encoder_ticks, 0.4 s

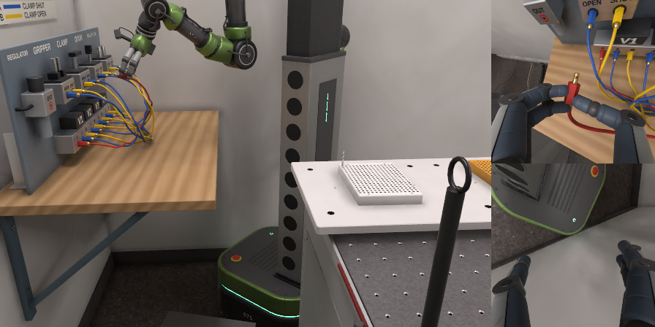R joints 1 -30 44 -23 -29 -10, 5 -217 624, 37 16 -92, 78 48 40, 126, tips 0 -75 146, 12 74 147, -12 74 147. L joints 78 -10 135 30 -110 63, 196 578 1122, 3 58 -81, 73 -57 -38, 2, tips 0 8 126, 12 -14 132, -12 -10 129. Torso joints 799. Base. Camera -884 1323 1346, 59 -72 -37, -77 -63 -1
2057,1712,2552,1792,1714,1939,126,0,-75,146,12,74,147,-12,74,147,2933,1930,3585,2385,794,2762,2,0,8,126,12,-14,132,-12,-10,129,799,0,0,2048

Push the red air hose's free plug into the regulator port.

2059,1711,2552,1790,1713,1939,126,0,-75,146,12,74,147,-12,74,147,2944,1978,3527,2369,788,2752,0,0,-4,119,12,1,124,-12,-2,125,799,0,0,2048
